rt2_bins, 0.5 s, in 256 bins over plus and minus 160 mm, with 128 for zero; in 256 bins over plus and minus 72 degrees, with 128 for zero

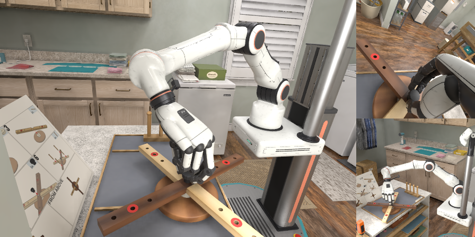R 543 422 97, 0 0 -100, -74 67 0, 23, tips 21 42 176, 34 84 177, 8 89 177, -14 57 90, -30 56 82. Camera 671 879 448, -17 -91 -39, -98 16 6

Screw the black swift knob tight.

0 127 130 128 128 128 48 241 128 130 127 127 127 127 128 126 128 128 129 123 128 129 124
